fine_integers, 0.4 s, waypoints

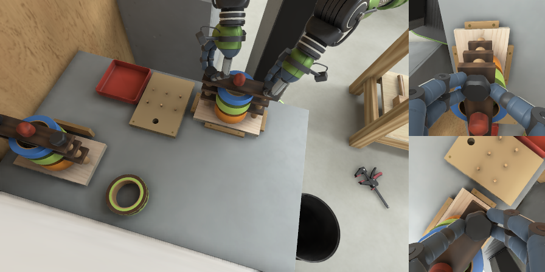R 428 -66 1009, 21 -17 -96, -49 -87 5, 24, tips 0 -21 144, 12 20 146, -12 21 146. L 370 94 1010, 1 -27 -96, 98 21 -5, 25, tips 0 22 144, 12 -20 145, -12 -20 146. Base. Camera 820 149 1521, -38 -20 -91, -58 82 6
42771,-6567,100937,29032,-7593,3809,2443,0,-2069,14449,1152,2032,14594,-1152,2136,14606,37030,9396,100961,18468,22973,-3108,2497,0,2188,14427,1151,-2017,14542,-1151,-2020,14573,0,0,0

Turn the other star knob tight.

42904,-6513,101060,27582,-11417,3705,971,0,-1271,14215,1152,1422,14417,-1151,1452,14400,37195,9381,101120,21414,20310,-3267,1055,0,545,13871,1152,-1086,14255,-1152,-882,14181,-34,58,3
